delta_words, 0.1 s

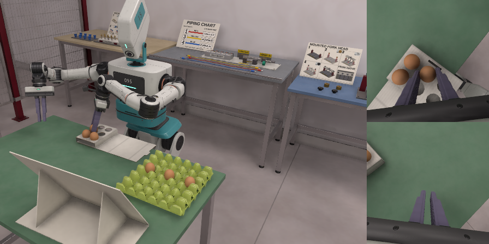R -695 724 1428, 8 92 -38, -98 0 -20, 13. L -433 757 1421, -29 95 -9, -30 0 95, 40. Base. Camera 1613, 2 45 89, 100 -4 0

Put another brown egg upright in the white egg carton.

L down 5 open 15 B500500500
